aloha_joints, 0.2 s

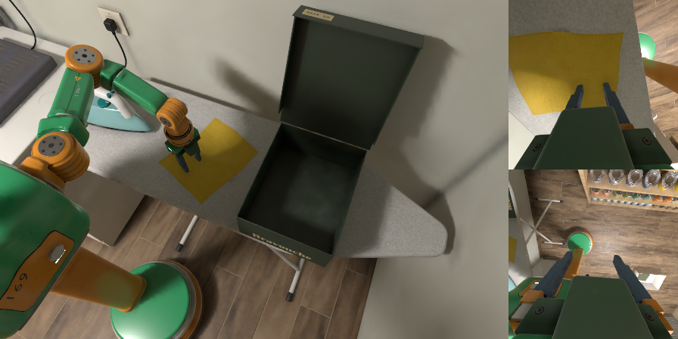R joints 154 23 -129 60 -38 115 -152, 336 -181 1278, 0 0 -100, 0 -100 0, 80. L joints 85 122 -108 124 79 -70 -13, 160 389 924, -1 0 -100, -30 -95 0, 38. Torso joints 867. Camera 521 52 1722, -21 43 -88, 92 40 -2
[1.481, 2.126, -1.889, 2.171, 1.375, -1.228, -0.229, 0.48, 2.689, 0.403, -2.243, 1.040, -0.668, 2.006, -2.656, 1.00, 0.867]

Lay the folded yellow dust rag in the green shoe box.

[1.521, 2.066, -1.874, 2.007, 1.435, -1.255, -0.411, 0.60, 2.689, 0.402, -2.243, 1.038, -0.668, 2.007, -2.657, 1.00, 0.866]
